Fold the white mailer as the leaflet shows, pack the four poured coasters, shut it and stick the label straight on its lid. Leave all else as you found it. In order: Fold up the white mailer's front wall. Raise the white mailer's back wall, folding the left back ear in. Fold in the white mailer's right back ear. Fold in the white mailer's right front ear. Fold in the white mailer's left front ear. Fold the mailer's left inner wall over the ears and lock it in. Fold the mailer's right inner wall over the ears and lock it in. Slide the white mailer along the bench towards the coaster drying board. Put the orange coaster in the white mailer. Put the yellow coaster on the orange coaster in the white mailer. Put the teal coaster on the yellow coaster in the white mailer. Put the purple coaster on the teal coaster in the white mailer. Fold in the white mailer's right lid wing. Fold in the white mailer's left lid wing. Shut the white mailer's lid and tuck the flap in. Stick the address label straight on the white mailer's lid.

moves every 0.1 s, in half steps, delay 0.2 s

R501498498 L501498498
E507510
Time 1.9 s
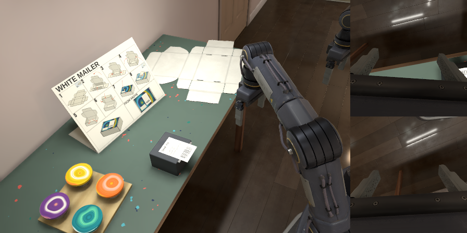C543 R633678477500600500427500432110e690629425 L547678431500600500427500432110e562629355

E525534
E546563
E559582
E557579
E540555
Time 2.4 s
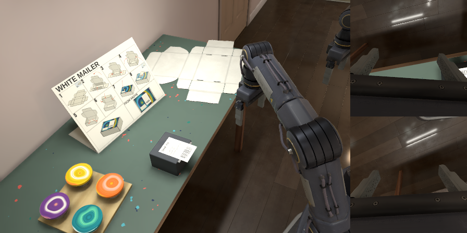C543 R633678477500600500427500432110e690629425 L547678431500600500427500432110e562629355

hold
hold
hold
hold
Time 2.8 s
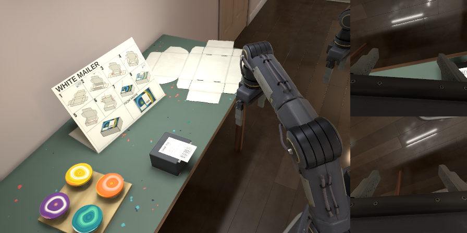C543 R633678477500600500427500432110e690629425 L547678431500600500427500432110e562629355

hold
hold
R475512494500498500500 L519512493501516501500
R451524489500494500500 L534524490500532503491
R439530488500492500500 L543530487500540506500
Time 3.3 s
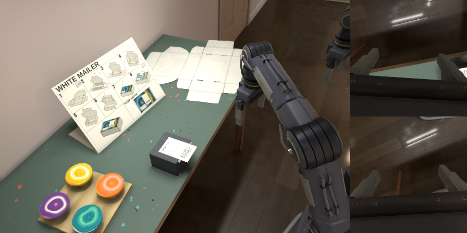C543 R632678477500600500427500432110e690629425 L547678431500600500426500432110e562629355

R441530490500492500500 L543530487500540506500
R441530490501494501500 L541528488500540503500
R439530488501492501490 L543528490500540503500
R441528487500492500500 L543528490500540503491
